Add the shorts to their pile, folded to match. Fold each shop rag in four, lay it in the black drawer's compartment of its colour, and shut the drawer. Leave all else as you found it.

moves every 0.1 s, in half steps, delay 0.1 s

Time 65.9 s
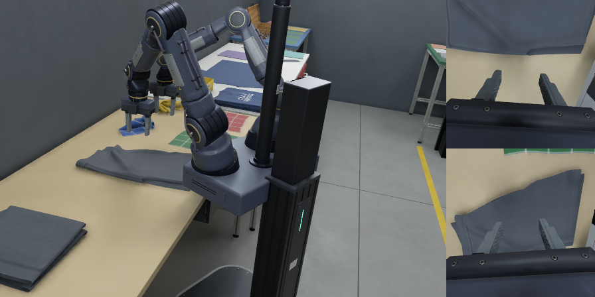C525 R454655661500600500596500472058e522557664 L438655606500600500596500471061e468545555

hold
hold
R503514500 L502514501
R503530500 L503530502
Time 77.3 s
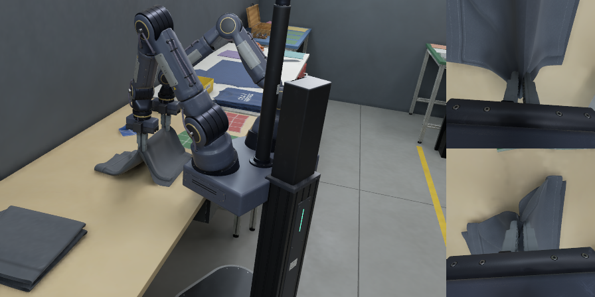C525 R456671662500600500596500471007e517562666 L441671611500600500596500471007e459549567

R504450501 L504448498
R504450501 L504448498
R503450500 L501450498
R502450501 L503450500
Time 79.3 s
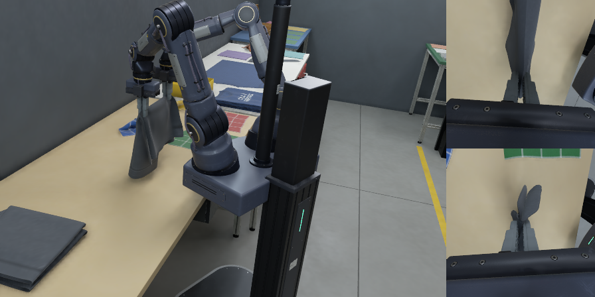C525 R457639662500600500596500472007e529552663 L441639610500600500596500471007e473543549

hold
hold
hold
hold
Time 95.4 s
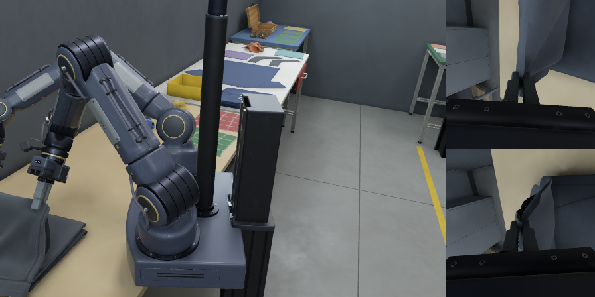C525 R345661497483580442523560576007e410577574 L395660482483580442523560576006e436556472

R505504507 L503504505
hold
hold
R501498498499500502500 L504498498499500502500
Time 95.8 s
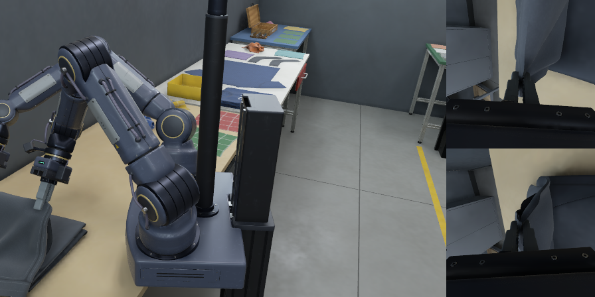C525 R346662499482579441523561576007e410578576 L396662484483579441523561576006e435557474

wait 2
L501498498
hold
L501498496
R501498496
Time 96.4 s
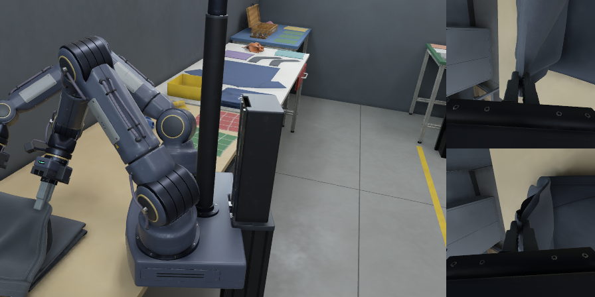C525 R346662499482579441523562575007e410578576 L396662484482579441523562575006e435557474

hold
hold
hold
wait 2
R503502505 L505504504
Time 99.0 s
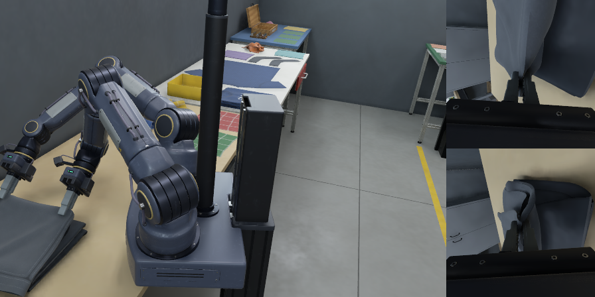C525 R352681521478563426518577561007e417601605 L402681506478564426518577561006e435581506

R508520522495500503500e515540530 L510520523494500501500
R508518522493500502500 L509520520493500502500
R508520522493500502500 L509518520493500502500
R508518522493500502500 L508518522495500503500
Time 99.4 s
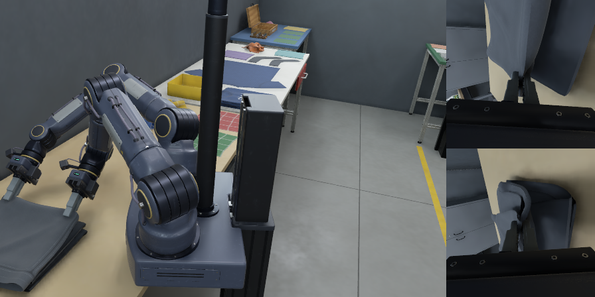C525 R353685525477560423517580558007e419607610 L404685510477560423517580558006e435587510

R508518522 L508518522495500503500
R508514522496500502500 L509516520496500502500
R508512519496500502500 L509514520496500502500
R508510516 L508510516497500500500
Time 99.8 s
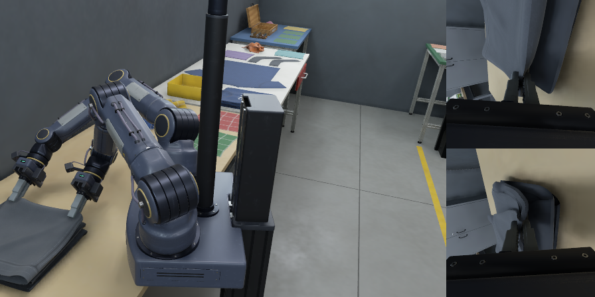C525 R355689530477557421516582555007e422613614 L405689515477557422516582555006e437593515

R507508511497500500500 L506508512497500500500
R503504505 L503504505
hold
hold
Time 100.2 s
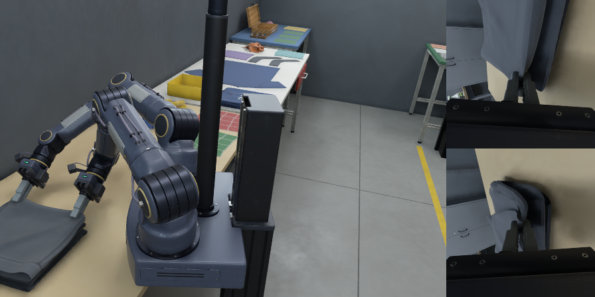C525 R355690532477556420516583554007e424616616 L406691517476556421516583554006e438597517

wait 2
R503502502 L504502501
R505506504 L505506504
R503510505 L503508505
R503508505 L503506505
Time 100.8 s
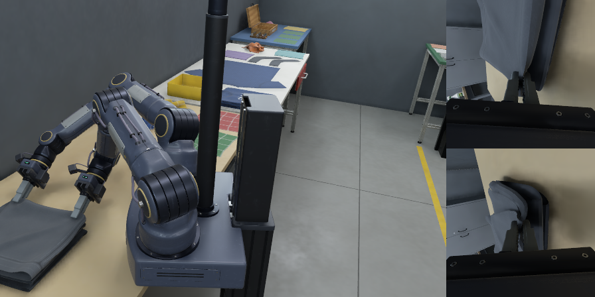C525 R356691533477556420516583554007e425617617 L406691518476556421516583554006e438598518

L503504502
R503500500
hold
hold
R501498498500500500509 L503498500500500500510
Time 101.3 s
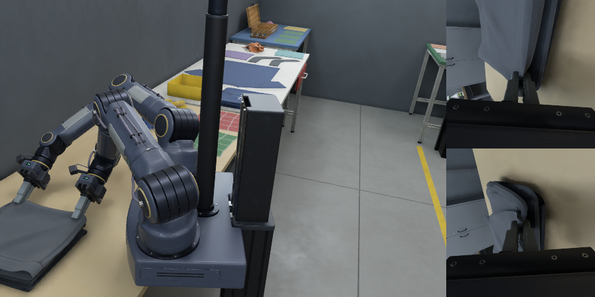C525 R356692534477556420516583554007e425618617 L406692518476556421516583554006e438599518

hold
hold
hold
R503498500500502500508 L501500498500500500508
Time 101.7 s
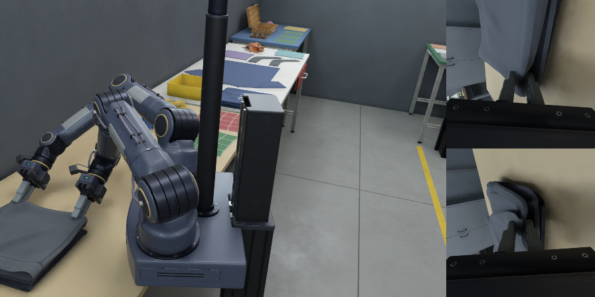C525 R356692534477556420516583554016e425618617 L406692519477556421516583554016e438599518

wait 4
R502498497
hold
hold
hold
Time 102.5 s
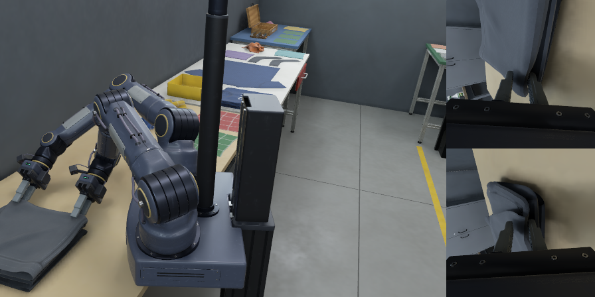C525 R356692534476556421516583553024e425618617 L406692519477556420516583554024e438599518

R504494508 L504494508
R508488519502498501500 L508488519500500500503
R510482529 L511482531e508506506
R512478533502498501503 L513478536502500501503e508504506
R511474534503500500500 L513472536506500499500
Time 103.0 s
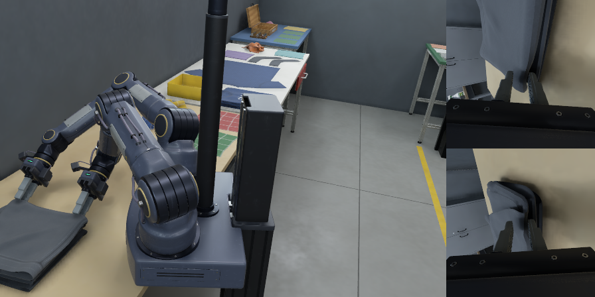C525 R357691537476556421516583554024e427616618 L407691523477556420516583553024e440600519

R511470534508500499505 L513466536512500497500
R514466531514500496500 L512460533517500495500
R512464530515500494500 L512460527517500495504
R513462528515500494500 L508460516518502496500
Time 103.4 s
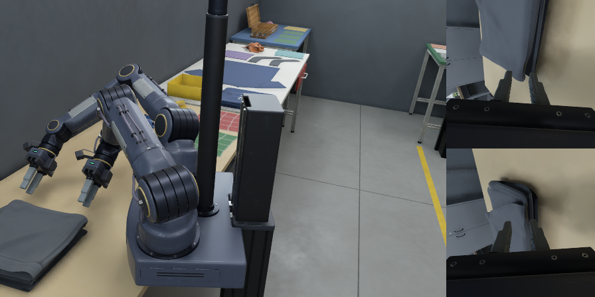C525 R359685545477561424517580558029e431607620 L410684530478562425517579559027e441596518

R517464526515500497503 L503460502518502496500
R521464525515500497500 L499460489520502498500
R527464524514500496500 L498462480520500498503
R529464525514500496500 L497460478520500498500
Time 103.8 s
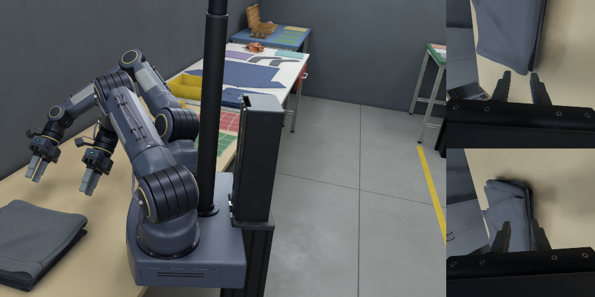C525 R363677551479570432520571567032e435591617 L410675531478573435520569570034e440581510

R530466524514498496504 L497460478520502498500
R530466524514498496500 L497460478520502498500
R530466524514500496500 L497462478520502498503
R530466524514500496500 L499460479520502498500
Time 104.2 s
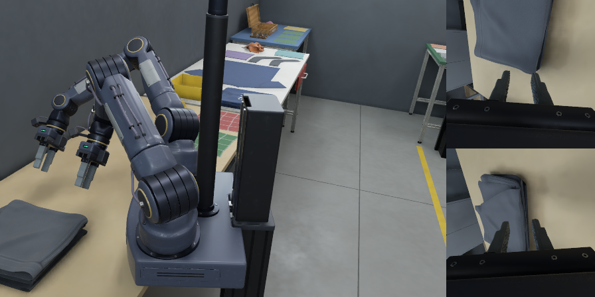C525 R368671556482576438521565573036e439582615 L409668528479581445522559578034e439571502

R529466525514500496503 L499460479520502498500
R529466525514500496500e530460485 L497460478520502498500
R529464525514500496500 L497460478520500498504
R528464522514500496500 L499460479520500498500
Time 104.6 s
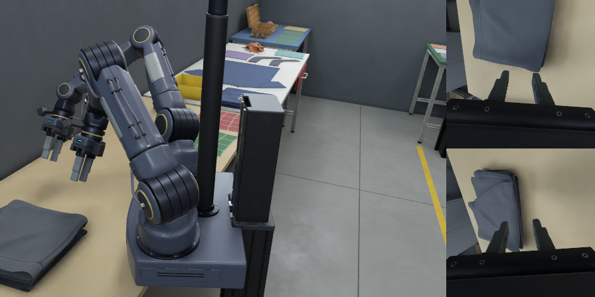C525 R373664561484582446523557579039e446572611 L408660523480588457524547585037e440561489

R528466522512500497503 L496460479520502498500e501468434
R530466524514500496500 L496460479520502498500e503470431
R530466524514500496500 L496460479520502498503
R530464524514498496500 L499458479520502498500
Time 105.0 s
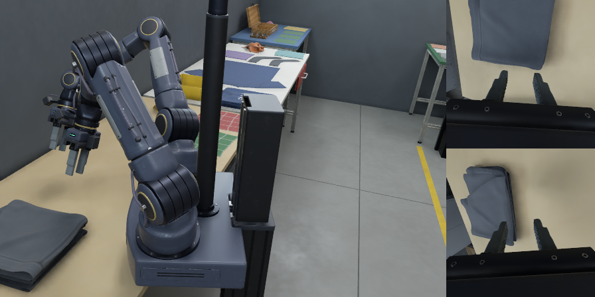C525 R380656567487588455525547585042e454562605 L407651519481594472526532591044e441552472

R529466525514498496503 L499460479518502499500
R525468523512500497500 L498462480517502498500
R525470520512500497500 L496466482517502498500
R522476515510500497500 L500472484514500498500
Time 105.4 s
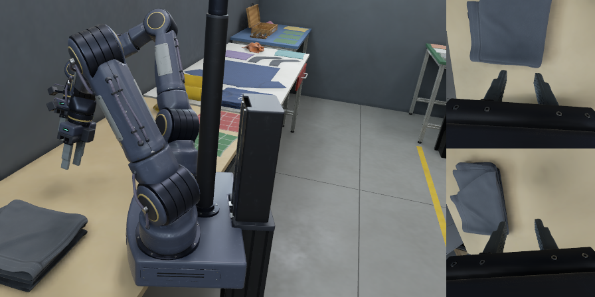C525 R384650572489592462526539588045e458557601 L406644515482597483528521594044e444549462

R517482511507500498500 L501480488508500499500
R509490507 L502488494
L501494498503500500500
R501498498 L501498498
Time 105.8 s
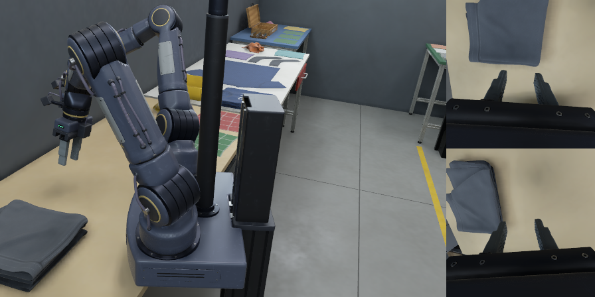C525 R388647575490594467526534590045e462553598 L406640513483598490528515595044e446547456

hold
hold
hold
B499499499
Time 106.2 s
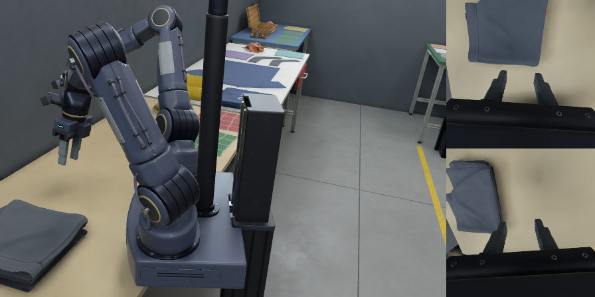C525 R387647575490594467526534590045e462553598 L406640513483598491528514595044e447547455

B496494494
B491488487
B486481479
B481475472
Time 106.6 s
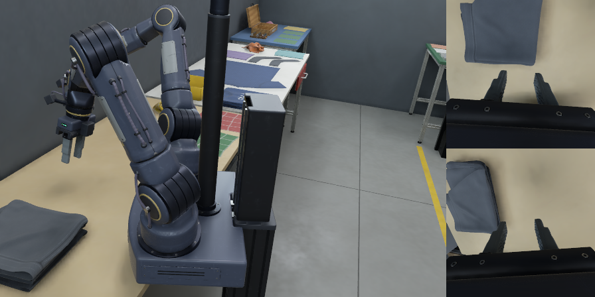C525 R391647580490594467528534590045e465553601 L408640518483598492530514594044e447547459

B476469466
B472465460
B467460454
B464456449
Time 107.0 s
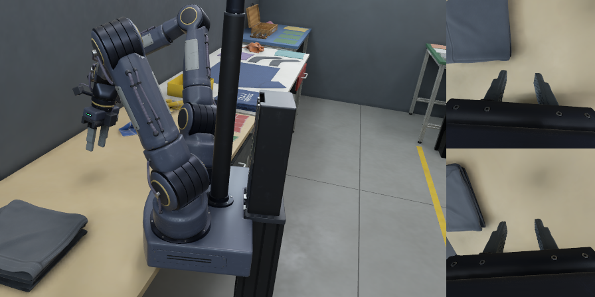C525 R410647605486594468537534586045e483553616 L420640541482598493540514591044e452547476

B460451444
B458448440
B455445436
B454445436
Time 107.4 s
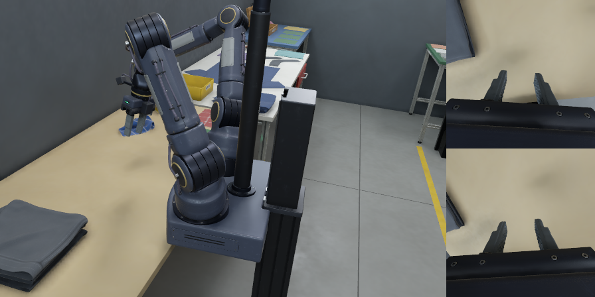C525 R449647642481594471553535578045e526553641 L448640578481598497556514582044e468547510

B451442433
B450441432
B451441432
B453443434
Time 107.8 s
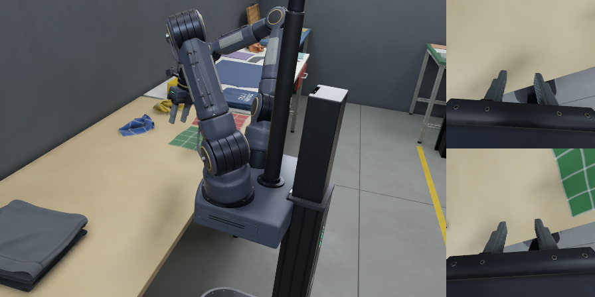C525 R490647670476594475565535568045e560553654 L478640607480598500569514571044e484547533

B454444435
B455446437
B458450441
B461452445
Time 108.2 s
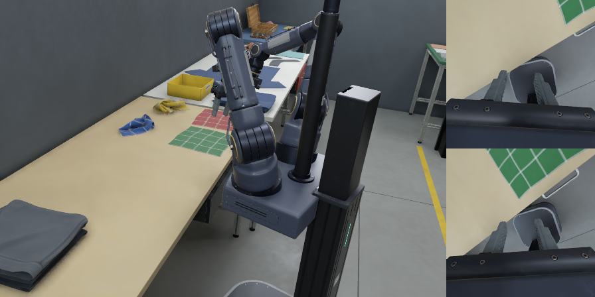C525 R538647691472594480576535555045e605553663 L515640631481598504581514557044e508547558

B465457451
B469461456
B473466461
B479472469
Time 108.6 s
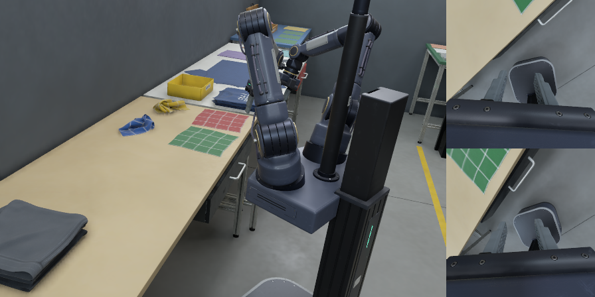C525 R578647701469594484583535544045e642553664 L547640645481598506588514546044e531547575

B483478475
L497500498500500500500 B488484482
B492490489
hold
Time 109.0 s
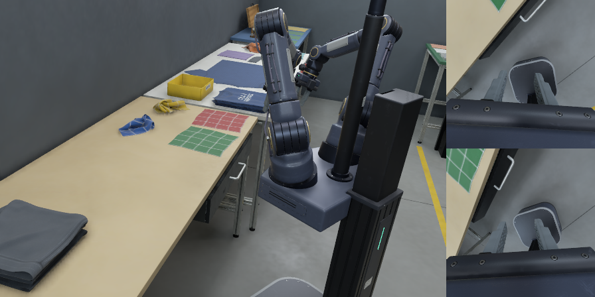C525 R597647704468594486586535538045e661553662 L562640651482598507591514540044e543547582

hold
hold
hold
hold
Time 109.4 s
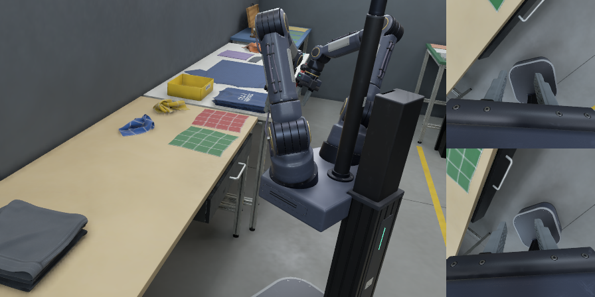C525 R598647704469594486586534538045e663554662 L562640651482598507591514539044e544547583

hold
hold
R491514498499502504500
R483532499498506509500
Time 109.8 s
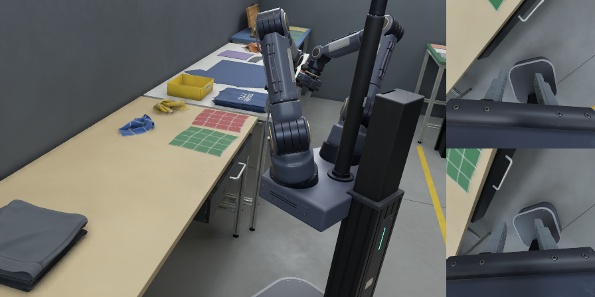C525 R597648704467593486586535537045e663554663 L563640651482598507591514539044e544547583

R476548499497508513500
R470556499495510516500
R466564501495512519500
R465566503495512519497
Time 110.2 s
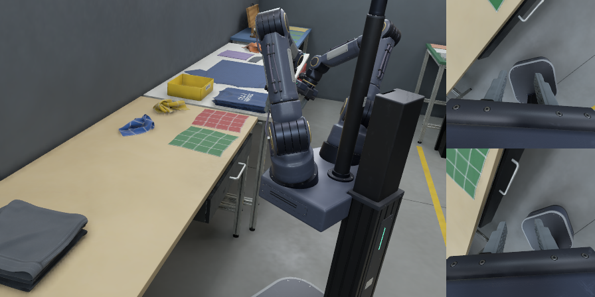C525 R592658705458590485584544531045e664559669 L563640651482598507591514539044e544547583

R464566500495512519500
R464568500495512519500
R463568501495514519500
R463568501495514519495
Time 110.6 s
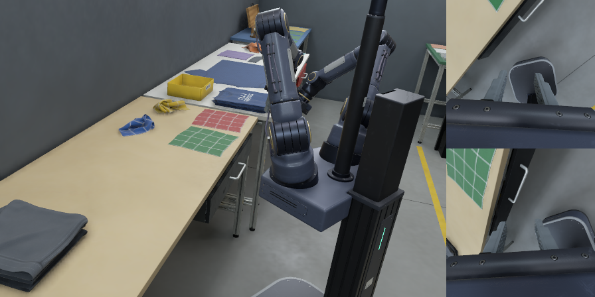C525 R584674706444581486579558521042e667574683 L563640651482598507591514539044e544547583

R466564501495512519500
R466564498497512520500
R464566494497514520500
R465566490499516517500
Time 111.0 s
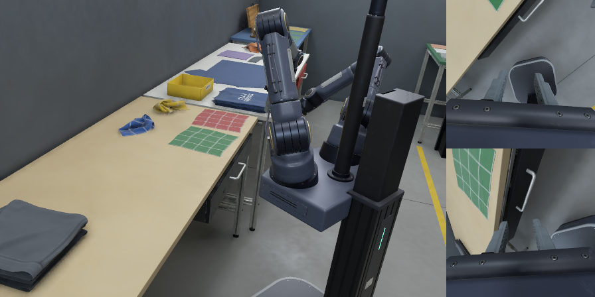C525 R578686706433573489572568513040e669587690 L563640651482598507591514539044e544547583

R466566486500518516500
R465564483500520516496
R466564481500522516500
R468562480502522514495
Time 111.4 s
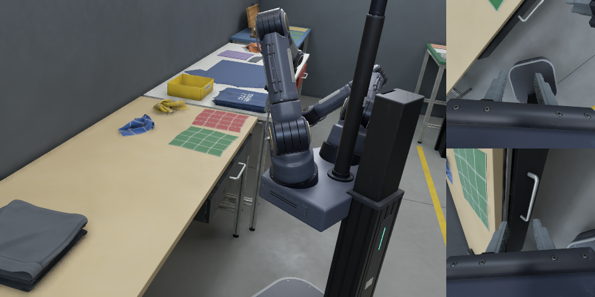C525 R570700704424565498565576503040e673608696 L563640651482598507591514539044e544547583

R467562477502522514500
R467562477502522514500
R469564478502522514500
R469562478502520514500
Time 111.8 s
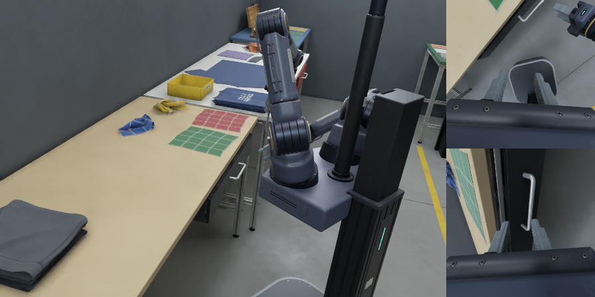C525 R563715699418556512556583493035e677641693 L563640651482598507591514539044e544547583

R469558478502518514500
R472554480501518511497
R477542484501516508500
R484530488502510507500
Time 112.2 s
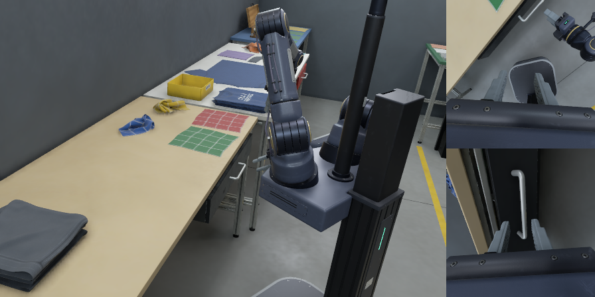C525 R557726695416549523547587487035e677665682 L563640651482598507591514539044e544547583

R493516492502506504500
hold
hold
hold
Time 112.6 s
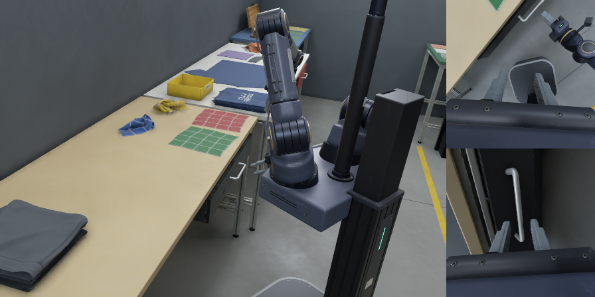C525 R556729695416547526545588487032e677670678 L563640651482598507591514539044e544547583

hold
R498500499
R494502501
R489502501
R489502501
R489504501
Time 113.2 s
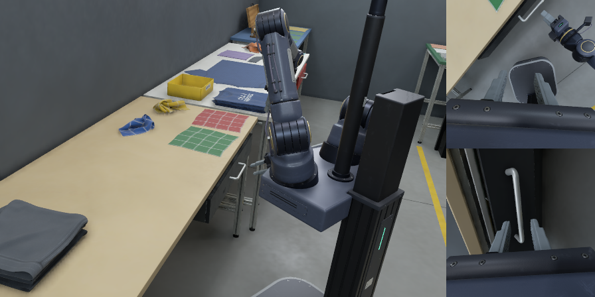C525 R554729695416547525545588487032e675670678 L563640651482598507591514539044e544547583

R490504500
R490504500
R490504503
R490504503
